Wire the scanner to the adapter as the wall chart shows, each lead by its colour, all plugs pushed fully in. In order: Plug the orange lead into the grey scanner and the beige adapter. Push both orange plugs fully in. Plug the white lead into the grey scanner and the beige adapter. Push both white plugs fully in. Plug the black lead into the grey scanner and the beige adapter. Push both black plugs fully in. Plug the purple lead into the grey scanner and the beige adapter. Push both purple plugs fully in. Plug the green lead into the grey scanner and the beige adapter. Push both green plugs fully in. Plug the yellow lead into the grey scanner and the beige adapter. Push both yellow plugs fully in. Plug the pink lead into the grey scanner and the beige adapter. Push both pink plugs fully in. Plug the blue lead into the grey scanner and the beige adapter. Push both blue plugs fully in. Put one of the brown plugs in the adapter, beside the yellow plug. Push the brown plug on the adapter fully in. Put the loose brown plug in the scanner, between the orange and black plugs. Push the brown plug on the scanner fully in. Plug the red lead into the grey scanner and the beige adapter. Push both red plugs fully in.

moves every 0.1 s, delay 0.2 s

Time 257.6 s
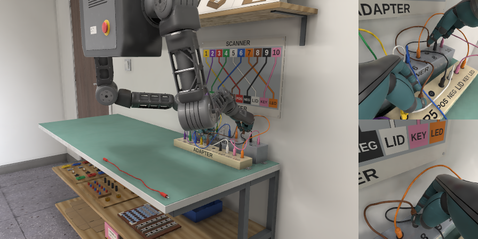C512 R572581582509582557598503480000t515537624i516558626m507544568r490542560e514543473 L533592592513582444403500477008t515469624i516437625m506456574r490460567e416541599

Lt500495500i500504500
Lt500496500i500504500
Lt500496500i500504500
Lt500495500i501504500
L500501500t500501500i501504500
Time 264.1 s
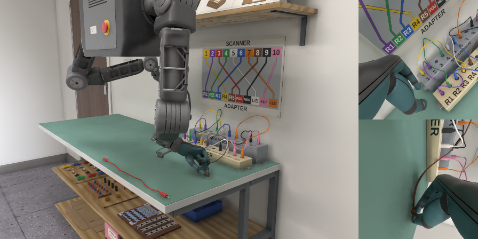C512 R524609526545557431584500555000t514537625i516557626m507544566r490542559e495543463 L491556622500600500408500461012t515472624i515434625m506457574r490460566e379524610

Rm500500498
Rt502507498i501493498r500500499
Rt501503499i500497499m500501500
Rt500499500i500501500m500500501r500500501
Rt500497500i500503500r500500501
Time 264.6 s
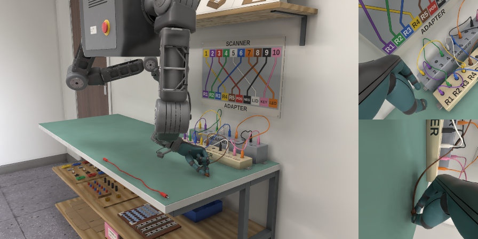C512 R524609525545557431584500555000t514537624i516557626m507544564r490543557e495543463 L491556622500600500408500461012t515472624i515434625m506457574r490460566e379524610

Rt500496500i499504500
Rt501491500i499508500m500500502r500499503
Rt501493500i499506500m500501504r500499505
Rt501496500m500501504r500499505
Rm500501503r500499504
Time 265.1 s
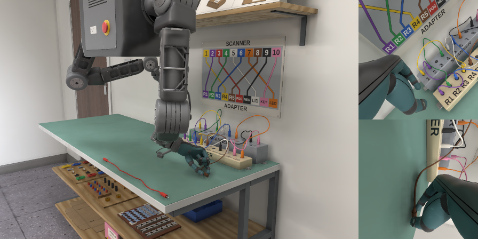C512 R524609525545558431584500555011t514528625i515565626m507545567r490542561e495543463 L491556622500600500408500461012t515472624i515434625m506457574r490460566e379524610

Rr500499503
Rm499500502
hold
Rm500500502
hold
Rm500499501
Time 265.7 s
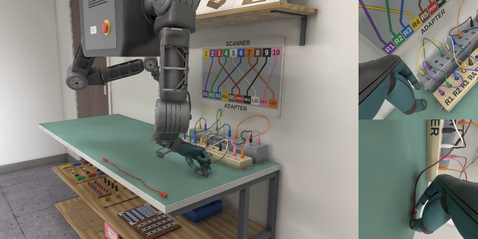C512 R524609525545558431584500555013t515527624i515566626m506545572r490540566e495543463 L491556622500600500408500461012t515472624i515434625m506457574r490460566e379524610

R500497500m500499501
R500493499
R500486499m500499501
R500478500e496498492
R499474501e489497491
R499474500e490497492
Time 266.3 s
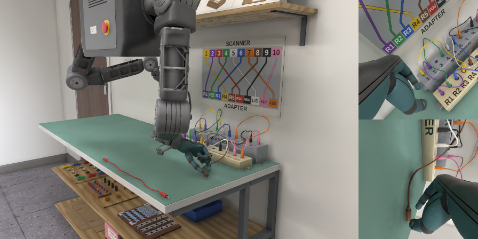C512 R524603525544558432584500555012t515527624i515566626m506544574r490540566e494542460 L491556622500600500408500461012t515472624i515434625m506457574r490460566e379524610

R500479500e493498494
R501486500500500499500e493499496
R500493500
hold
hold
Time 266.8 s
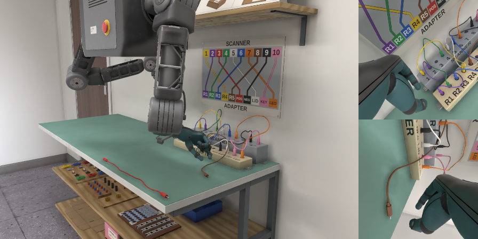C512 R524594525544558431584500554012t515527624i515566626m506543574r490540566e491541457 L491556622500600500408500461012t515472624i515434625m506457574r490460566e379524610

R501505500504505502500
R502512500508510504500
R503517499512515505500
R503520498513517506500
R502521498512515505500
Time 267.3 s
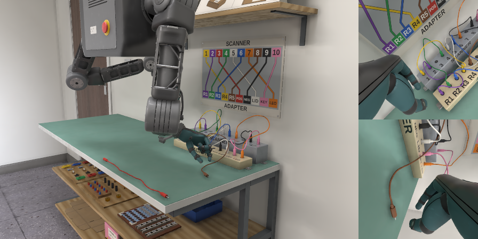C512 R524597525535564432589499546012t515527624i515566626m506543574r490540566e489541458 L491556622500600500408500461012t515472624i515434625m506457574r490460566e379524610

R502521499509511504500
R501518500
R501513500
R500508500
hold
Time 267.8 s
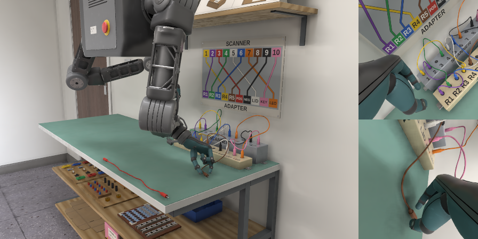C512 R524608525517576438596500527012t515527624i515566626m506543574r490540566e485542461 L491556622500600500408500461012t515472624i515434625m506457574r490460566e379524610

hold
R498501500t501506500i501493500
R497500501
Ri501492500
Rt500505500i501491499
Rt499505500i501491499
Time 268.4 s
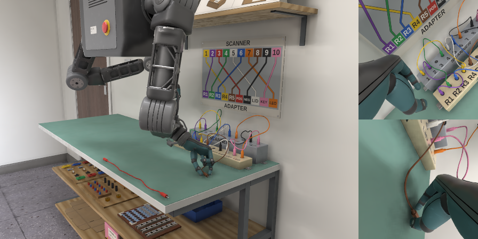C512 R524609525518576438596500527007t515531625i515563626m506543574r490540566e485542462 L491556622500600500408500461012t515472624i515434625m506457574r490460566e379524610

Rt499505500i501490499
Rt500502499i501493498
Rt501506497i502489496m500500499r500500499
Rt502511496i503486495m500500497r500500497
Rt502513496i503486495
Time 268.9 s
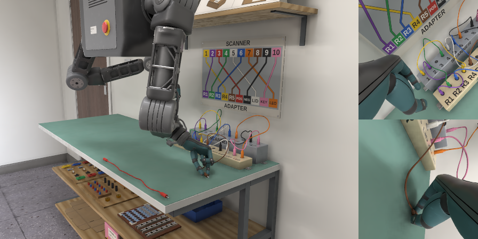C512 R524609525518576438596500527001t515535625i516558627m506543574r490540566e485542462 L491556622500600500408500461012t515472624i515434625m506457574r490460566e379524610

R498496501502501500500i502486495m500500497r500500497
R498490504506501501500m500500497r500500497
R504480510511502501500t501510497i501488496m500500497
R511472516515504500500t501507498i501492497m500500497r500500497
R519467522519505500500t501506499i501493498m500500497
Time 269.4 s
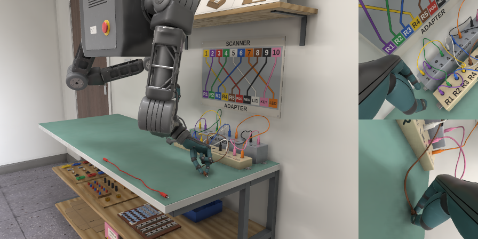C512 R523606527516580443597499526000t515536624i516557626m506544569r490541561e485541460 L491556622500600500408500461012t515472624i515434625m506457574r490460566e379524610

R524464527521505501500m500501498r500501498e510501497
R528463529522505501500e524503499
R530465530523505500500t501507498r500501500e523503501
R530469529524505500500e516502503
R528473529524506501500e515501503
